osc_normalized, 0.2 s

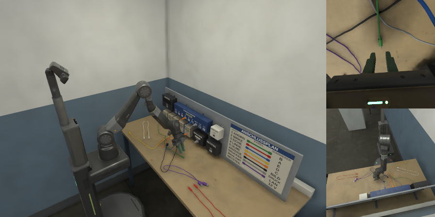R 546 -286 70, 10 -36 -93, 97 25 0, 24. Base. Camera -244 -1195 1053, 50 74 -45, 82 -57 -3

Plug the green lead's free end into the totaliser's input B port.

[0.007, -0.003, -0.112, 0.000, 0.000, 0.000, 0.56, 0.000, 0.000, 0.000]
